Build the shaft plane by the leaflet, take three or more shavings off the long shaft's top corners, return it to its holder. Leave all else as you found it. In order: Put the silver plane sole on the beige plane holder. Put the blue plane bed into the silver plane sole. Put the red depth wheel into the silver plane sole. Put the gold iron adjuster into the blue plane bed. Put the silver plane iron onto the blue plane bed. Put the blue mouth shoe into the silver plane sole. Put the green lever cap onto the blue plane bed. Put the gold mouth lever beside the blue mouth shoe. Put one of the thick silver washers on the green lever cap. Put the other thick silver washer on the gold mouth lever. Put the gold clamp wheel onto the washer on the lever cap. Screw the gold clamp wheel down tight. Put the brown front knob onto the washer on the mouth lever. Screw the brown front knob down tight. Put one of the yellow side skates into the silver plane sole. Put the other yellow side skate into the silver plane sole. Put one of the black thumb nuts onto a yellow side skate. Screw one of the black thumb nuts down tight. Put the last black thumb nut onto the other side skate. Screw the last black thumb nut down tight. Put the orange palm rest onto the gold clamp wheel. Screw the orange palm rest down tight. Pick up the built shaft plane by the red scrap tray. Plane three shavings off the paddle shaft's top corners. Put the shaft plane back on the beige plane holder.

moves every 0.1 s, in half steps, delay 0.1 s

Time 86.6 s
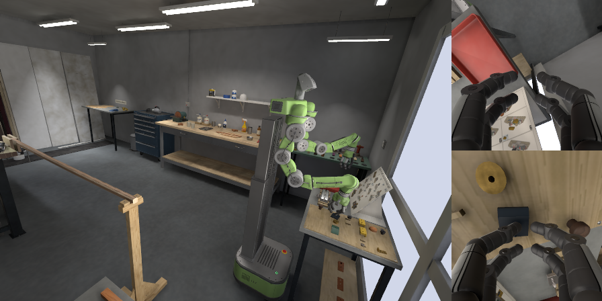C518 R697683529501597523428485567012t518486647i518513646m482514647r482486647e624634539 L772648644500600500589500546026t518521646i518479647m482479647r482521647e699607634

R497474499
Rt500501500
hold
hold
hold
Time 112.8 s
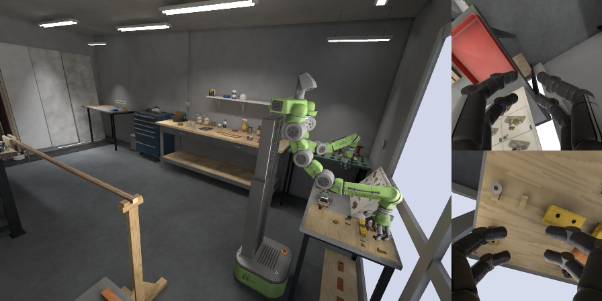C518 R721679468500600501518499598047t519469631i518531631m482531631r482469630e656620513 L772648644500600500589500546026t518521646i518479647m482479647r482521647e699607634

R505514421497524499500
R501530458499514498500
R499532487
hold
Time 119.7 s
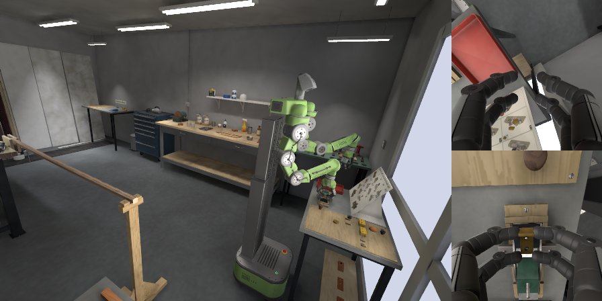C518 R697680565500600500413500550013t519485630i518515630m482514630r482486629e624635546 L772648644500600500589500546026t518521646i518479647m482479647r482521647e699607634

R497500499502498499500
R498502501503496498500
R498506501503498498500
R497508499503498498500
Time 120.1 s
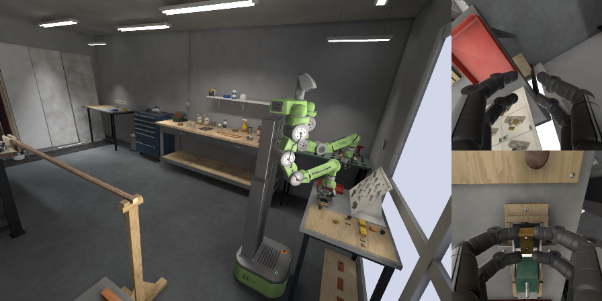C518 R697680565501600501413500549013t519485630i518515630m482514630r482486629e623635546 L772648644500600500589500546026t518521646i518479647m482479647r482521647e699607634

R497510499
R497512499
R497518499t500504498m500491494
R498520501
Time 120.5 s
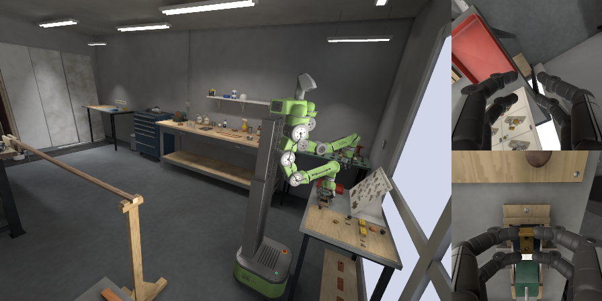C518 R697683565501600503412500548013t519486630i518515630m482514629r482485629e623636546 L772648644500600500589500546026t518521646i518479647m482479647r482521647e699607634

R497512499
R497504499500500500500
hold
hold
Rt500503499i500495498m500493496r500507497
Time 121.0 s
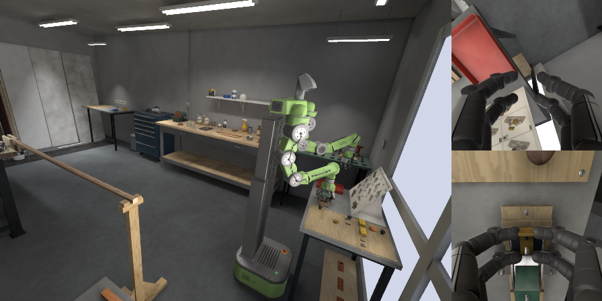C518 R697686565501600502412500548013t519485630i518515630m482514629r482485629e622636546 L772648644500600500589500546026t518521646i518479647m482479647r482521647e699607634

Rt500501500i500498500m500497499r500502499
Rt500499500i500501500m500501500r500499500
Ri500501500
Rt500498499i500502499m500503500r500498500
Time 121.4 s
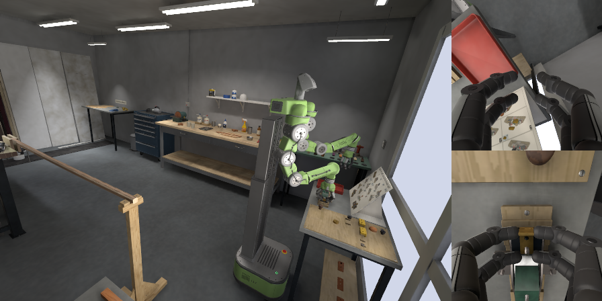C518 R697686565501600502412500548016t519484630i518516631m482514629r482485629e622636546 L772648644500600500589500546026t518521646i518479647m482479647r482521647e699607634

Rt500498499i500502499m500503500r500497500
Rt500496500i500504500m500504500r500496500
hold
Rm500503501r500497501
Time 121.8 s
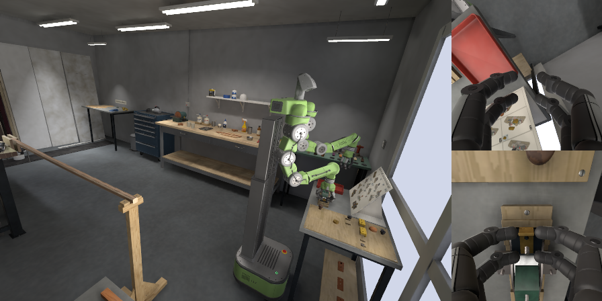C518 R697686565501600502412500548022t519481630i518519630m482518629r482482629e622636546 L772648644500600500589500546026t518521646i518479647m482479647r482521647e699607634

hold
Ri500501500m500502501
Rt500499500r500499501
R497498499
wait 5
R497496499
R497480499
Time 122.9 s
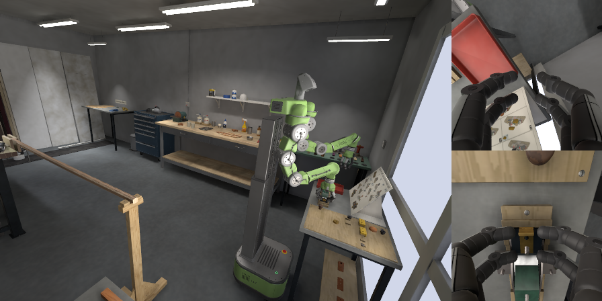C518 R697686565501600502412500548026t519479630i518521630m482521630r482479631e622636546 L772648644500600500589500546026t518521646i518479647m482479647r482521647e699607634

R497460499
R497442499
R497432499
R497440499
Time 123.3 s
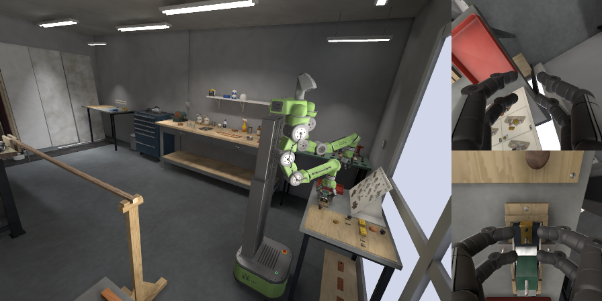C518 R697678565502600503412500548026t519479630i518521630m482521630r482479631e623634546 L772648644499600500589500546026t518521646i518479647m482479647r482521647e699607634

R497456499
R497478499
hold
hold
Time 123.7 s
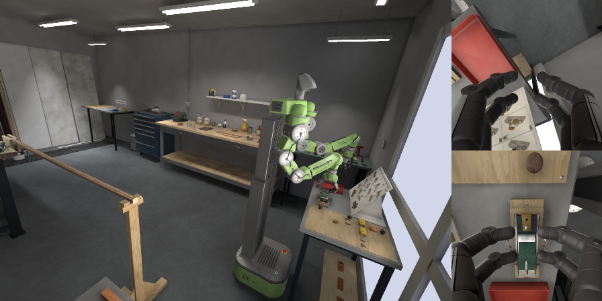C518 R697668565501600502412500548026t519479630i518521630m482521630r482479631e625630546 L772648644500600500589500546026t518521646i518479647m482479647r482521647e700607634

Rt500500501m500501501
Rt500494506i500506506m500506506r500494506
Rt500480515i500522515m500522515r500477515
Rt500461517i500541517m500541517r500459517
Rt500458510i500546510m500545510r500454510
